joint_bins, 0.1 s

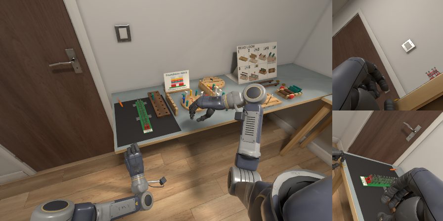R joints 42 41 -8 93 67 -106 -48, 493 -293 172, 22 27 -94, 60 72 35, 14, tips 15 32 124, 21 62 126, 3 61 125, -13 62 122, -27 64 110. L joints 3 42 -115 55 -64 -98 132, 548 -10 9, 98 0 -20, -20 0 -98, 6, tips 17 -32 107, 18 -62 108, 6 -44 74, -10 -40 66, -21 -39 59. Torso joints 466. Base. Camera 114 -28 596, 72 -24 -65, -32 -95 0

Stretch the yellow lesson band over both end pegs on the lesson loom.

128 128 128 128 128 128 128 38 128 128 128 128 128 128 128 128 128 128 128 128 128 128 128 126 128 129 125 128 129 130 15 128 128 128 128 128 128 128 128 128 128 128 128 128 128 128 128 128 128 128
